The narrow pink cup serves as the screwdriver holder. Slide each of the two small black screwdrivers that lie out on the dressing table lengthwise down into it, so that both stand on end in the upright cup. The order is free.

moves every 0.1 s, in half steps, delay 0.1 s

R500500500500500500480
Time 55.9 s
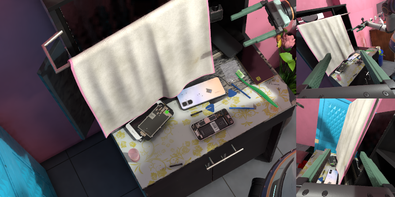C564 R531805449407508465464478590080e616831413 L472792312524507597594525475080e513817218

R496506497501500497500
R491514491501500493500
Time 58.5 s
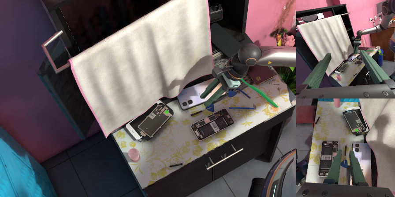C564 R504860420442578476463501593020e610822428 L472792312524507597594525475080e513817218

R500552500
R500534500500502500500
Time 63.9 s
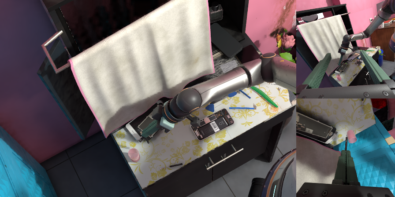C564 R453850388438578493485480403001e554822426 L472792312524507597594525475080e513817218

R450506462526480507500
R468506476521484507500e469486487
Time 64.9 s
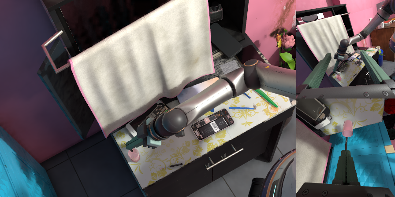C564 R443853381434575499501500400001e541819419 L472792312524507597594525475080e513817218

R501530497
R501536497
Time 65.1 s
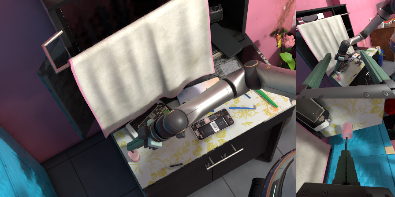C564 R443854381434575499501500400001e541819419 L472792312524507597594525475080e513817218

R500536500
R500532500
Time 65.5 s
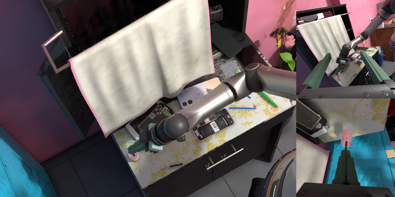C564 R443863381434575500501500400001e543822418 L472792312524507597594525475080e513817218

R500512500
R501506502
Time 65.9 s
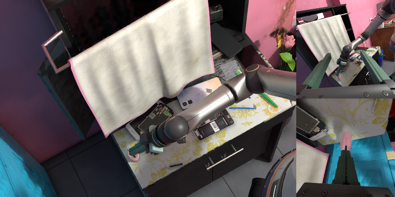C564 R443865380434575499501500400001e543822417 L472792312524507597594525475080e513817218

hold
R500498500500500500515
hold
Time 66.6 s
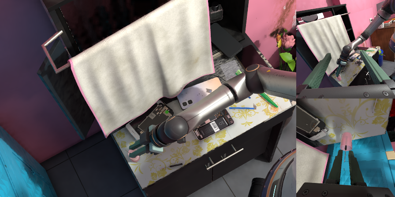C564 R443865380434575499501500400015e543822417 L472792312524507597594525475080e513817218

R522464500
R525440501e507490519
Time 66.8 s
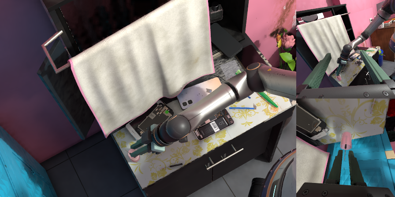C564 R445863380434575499501500400015e544822418 L472792312524507597594525475080e513817218

R521430501500500500540e502486517
R512436501500500500540e493482513
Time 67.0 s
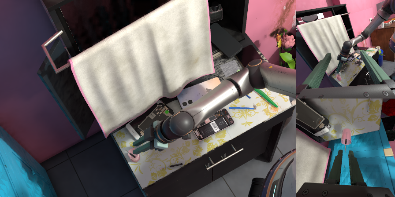C564 R448855380434575499501500400017e545821421 L472792312524507597594525475080e513817218

R503456501493508499539e492490502
R499480498479524499500
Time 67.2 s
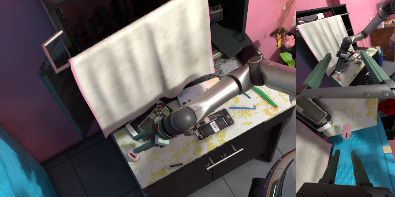C564 R449849381434575500500499400035e544819422 L472792312524507597594525475080e513817218

R499496498462542499500
R498500501448560499500
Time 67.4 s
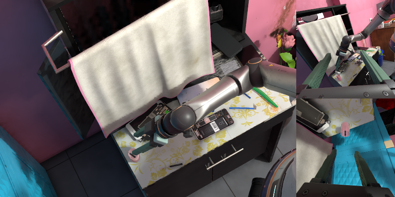C564 R449847380434575499489489401053e544820421 L472792312524507597594525475080e513817218

R500500500438570497500
R499500498438570497500
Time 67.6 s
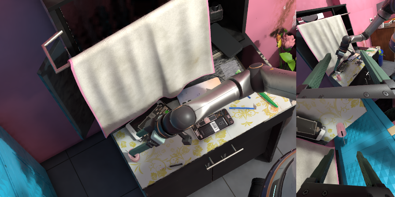C564 R449847380434575499465469412060e545823419 L472792312524507597594525475080e513817218

R500500500439570499500e506526472
R500500500437572500500e504514487
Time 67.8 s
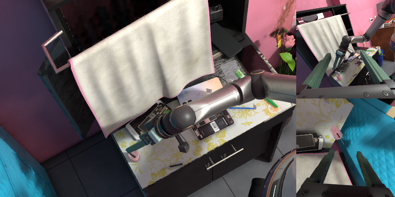C564 R449847380435576499444451434060e545826415 L472792312524507597594525475080e513817218

R500500500439570499500e501502497
R500500500436572498500e501500497
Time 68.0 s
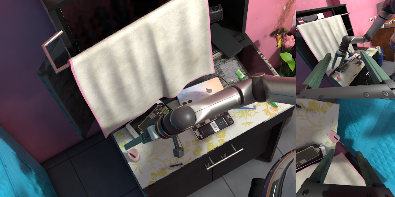C564 R449847380434575500430438464060e546828413 L472792312524507597594525475080e513817218

R500500500436570498500e500500500
R500500500436572498500e501504497
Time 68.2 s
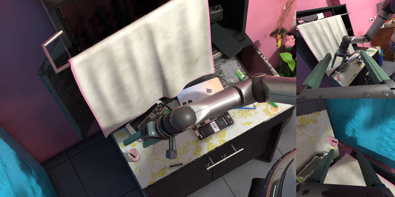C564 R449847381434575500425435489060e546828413 L472792312524507597594525475080e513817218

R498500501436572498500e501502497
R499500498436570498500e501500497
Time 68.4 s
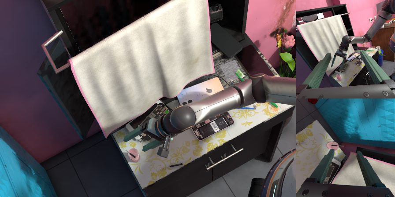C564 R449847381434575500429438534060e546828413 L472792312524507597594525475080e513817218

R500500500441566498500e501502497
R500500500446560500500e501504497
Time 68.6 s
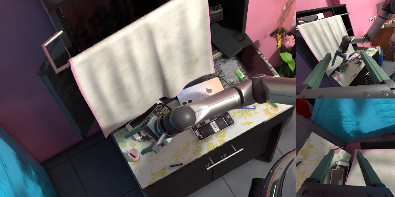C564 R449847380434575499442450564060e546828412 L472792312524507597594525475080e513817218

R512498496459546498500e504500504
R532496493473528495500e511500513
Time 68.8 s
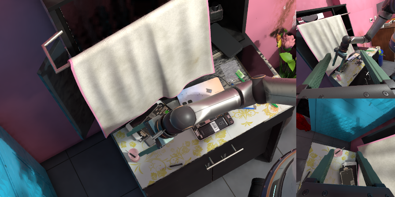C564 R449847380434575499458464583060e546829412 L472792312524507597594525475080e513817218

R557498485480518492500
R581502480479518488500
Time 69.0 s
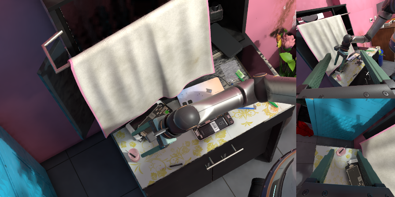C564 R453847379435576498464472589060e547829413 L472792312524507597594525475080e513817218

R595506475475520486500
R593516476472520485500
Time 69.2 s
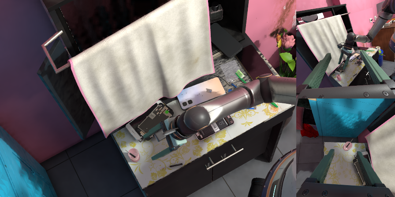C564 R463847377439579496470481594060e552831414 L472792312524507597594525475080e512817218

R579522479475518486500
R554518487484514490500
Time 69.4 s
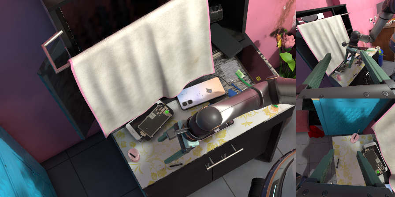C564 R473849374442581492477493597060e557834413 L472792312524507597594525475080e512817218

R531512491490508494500
R512504496494504496500
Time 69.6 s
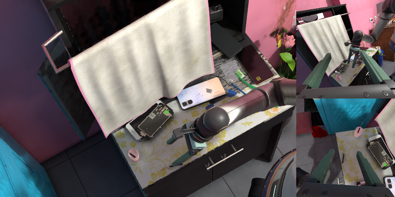C564 R478851373444583491481498598060e562836413 L472792312524507597594525475080e512817218

hold
hold
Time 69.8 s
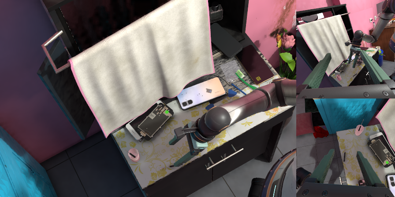C564 R478851372445583490482500598060e563837413 L472792312524507597594525475080e512817218

R500512500502500499460
R500528500500500500460
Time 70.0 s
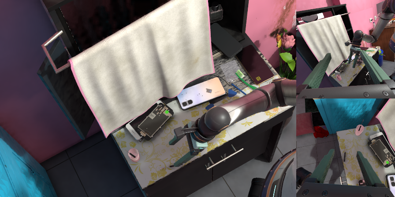C564 R478851372445583490482500598059e563837413 L472792312524507597594525475080e512817218

R500546500500500500461e529510495
R501560502e534512492
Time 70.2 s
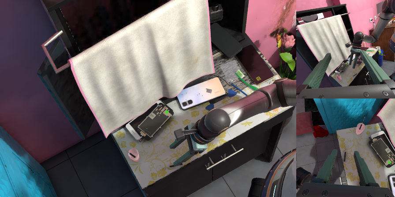C564 R478855372445583490482500598041e564837413 L472792312524507597594525475080e512817218

R502568499
R501568502
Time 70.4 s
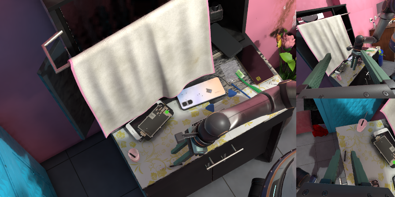C564 R479862373445583490483500598023e568839411 L472792312524507597594525475080e513817218

R500550500
R502532499
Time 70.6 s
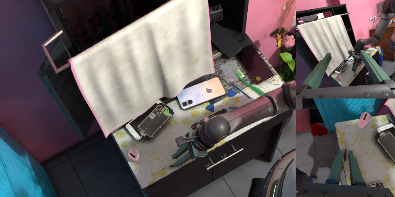C564 R479870373445583490482500598015e571840411 L472792312524507597594525475080e513817218

R500516500
hold
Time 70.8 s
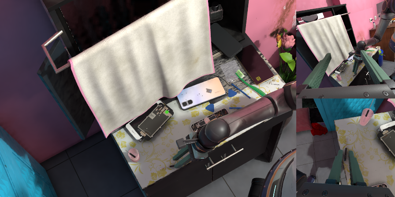C564 R479872373445583490482500598015e572840411 L472792312524507597594525475080e513817218

hold
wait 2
R500508500
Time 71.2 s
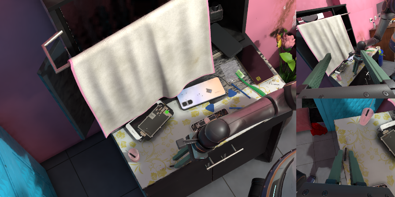C564 R479873373445583490482500598015e572840411 L472792312524507597594525475080e513817218

R500518500
R500524500500502500500
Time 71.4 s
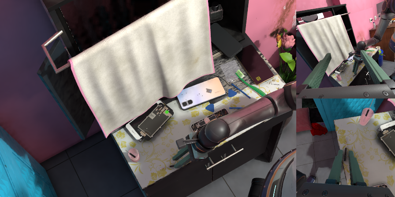C564 R478873373445583490483500598015e573840411 L472792312524507597594525475080e513817218

R500526500
R500522500
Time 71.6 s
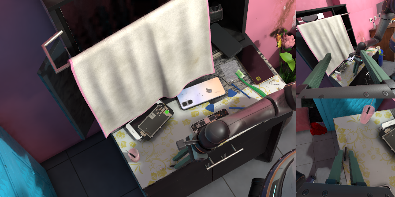C564 R478876373445583491483500599015e573840410 L472792312524507597594525475080e513817218

R500516500
hold
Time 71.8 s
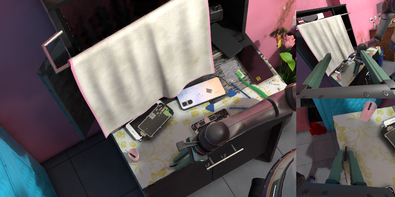C564 R478878373445583491483500599015e574841410 L472792312524507597594525475080e513817218

R500504500
R500504500500500500484
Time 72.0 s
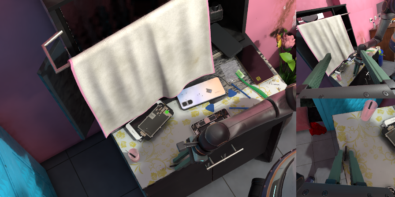C564 R478879373445583491483500599016e574841410 L472792312524507597594525475080e513817218

hold
hold
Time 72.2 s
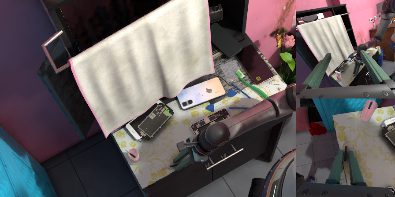C564 R478879373445583491483500599011e574841410 L472792312524507597594525475080e513817218

hold
R500502500
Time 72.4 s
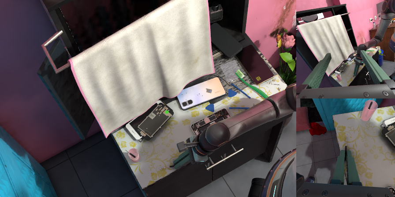C564 R478879373445583491483500599004e574841410 L472792312524507597594525475080e513817218

R500490500
R497470499
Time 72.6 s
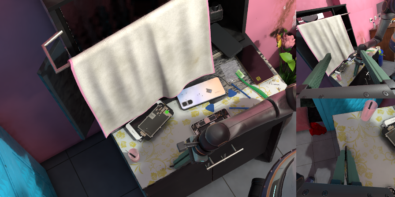C564 R478879373445583491483500599004e574841410 L472792312524507597594525475080e513817218

R486440498
R479420497
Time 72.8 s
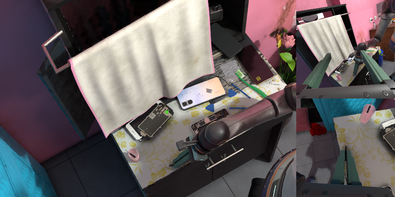C564 R478874373445583491483500599004e573841410 L472792312524507597594525475080e513817218

R471410496
R467408496
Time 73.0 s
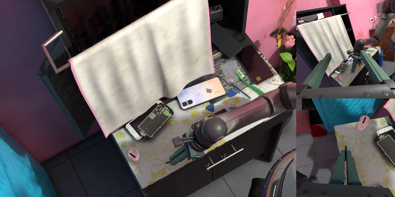C564 R475865372445583491483500599004e568840410 L472792312524507597594525475080e513817218

R473424495
R480446496
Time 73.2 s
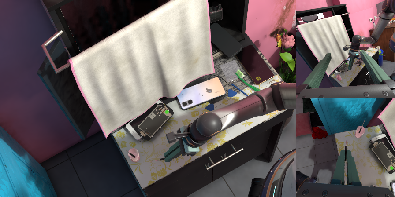C564 R472855372445583491483500599004e561838410 L472792312524507597594525475080e513817218

R490470498e476488505
hold
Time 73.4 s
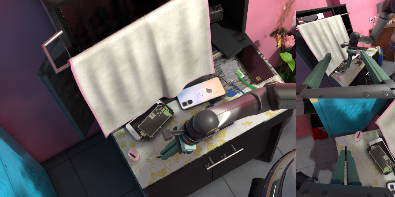C564 R470850371445583491483500599004e556836409 L472792312524507597594525475080e513817218

hold
hold
